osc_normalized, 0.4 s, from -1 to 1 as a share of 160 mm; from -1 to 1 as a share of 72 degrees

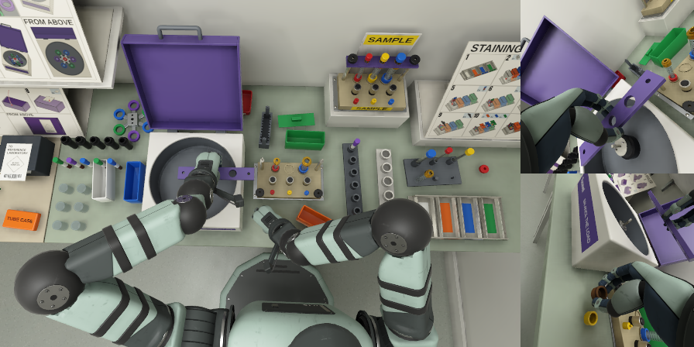R 329 75 71, 3 -3 -100, 71 71 0, 17, tips 13 23 104, 20 54 105, 5 53 105, -8 36 47. L 438 202 203, -1 -1 -100, -100 -2 1, 27, tips 12 -18 104, 19 -58 105, 5 -58 106, -8 -36 46. Base. Camera 228 81 1036, 25 1 -97, 4 -100 0

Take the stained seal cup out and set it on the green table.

[-0.090, 0.038, -0.184, -0.001, -0.001, 0.008, 0.95, 0.000, 0.000, 0.000, 0.000, 0.000, 0.000, 0.000, 0.000, 0.000, 0.000, 0.000, 0.000, 0.000, 0.000, 0.000, 0.000, 0.000, 0.000, 0.69, 0.000, 0.000, 0.000, 0.000, 0.000, 0.000, 0.000, 0.000, 0.000, 0.000, 0.000, 0.000, 0.000, 0.000, 0.000]
